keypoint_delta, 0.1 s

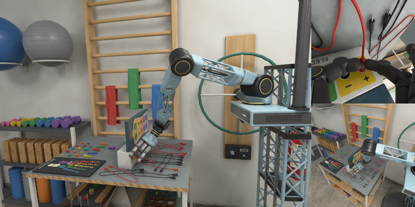R -132 528 1197, -60 74 -29, -9 -42 -90, 4, tips 0 -16 158, 30 94 177, 0 12 161, -30 93 177. Camera 1394, -1 15 99, 100 4 0

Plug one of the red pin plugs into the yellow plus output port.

R498500500499498496500502504t500508495i500500500m500486492r500500500
